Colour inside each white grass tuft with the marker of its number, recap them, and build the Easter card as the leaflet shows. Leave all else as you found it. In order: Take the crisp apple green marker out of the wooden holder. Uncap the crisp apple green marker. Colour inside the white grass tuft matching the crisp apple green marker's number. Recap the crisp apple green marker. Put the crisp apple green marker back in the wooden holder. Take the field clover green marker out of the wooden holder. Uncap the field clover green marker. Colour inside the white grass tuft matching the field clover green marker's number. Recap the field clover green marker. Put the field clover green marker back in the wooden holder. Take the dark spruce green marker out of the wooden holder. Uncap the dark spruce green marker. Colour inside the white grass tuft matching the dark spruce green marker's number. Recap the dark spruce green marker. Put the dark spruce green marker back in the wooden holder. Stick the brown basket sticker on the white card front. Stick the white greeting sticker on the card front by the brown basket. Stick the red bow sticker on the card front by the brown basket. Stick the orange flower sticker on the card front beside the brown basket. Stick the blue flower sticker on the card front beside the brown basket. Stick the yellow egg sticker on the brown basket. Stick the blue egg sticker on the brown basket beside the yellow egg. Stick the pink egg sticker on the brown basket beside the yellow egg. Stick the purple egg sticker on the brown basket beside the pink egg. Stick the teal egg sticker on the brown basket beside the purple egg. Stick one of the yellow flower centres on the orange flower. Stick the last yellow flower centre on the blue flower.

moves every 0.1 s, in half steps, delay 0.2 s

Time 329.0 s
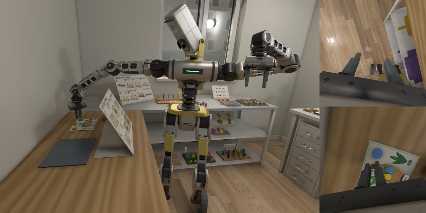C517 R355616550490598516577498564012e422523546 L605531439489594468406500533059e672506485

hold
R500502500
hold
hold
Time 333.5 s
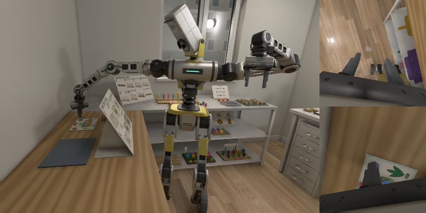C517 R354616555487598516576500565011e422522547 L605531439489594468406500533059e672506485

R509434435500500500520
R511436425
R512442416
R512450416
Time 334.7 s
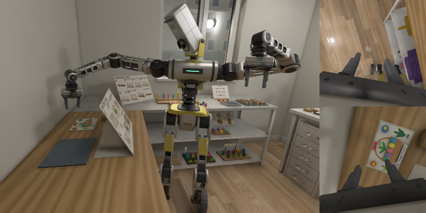C517 R359590522487598516576500565060e424513551 L604531439489594468406500533059e672506485

hold
hold
hold
hold
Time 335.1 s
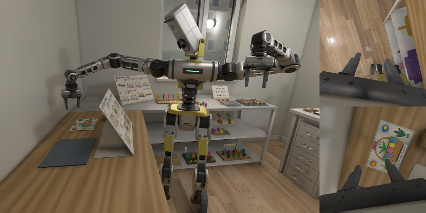C517 R359590522487598516576500565060e424513551 L604531439489594468406500533059e672506485

hold
hold
hold
hold
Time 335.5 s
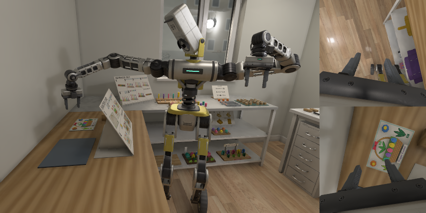C517 R359590522487598516576500565060e424513551 L605531439489594468406500533059e672506485

done
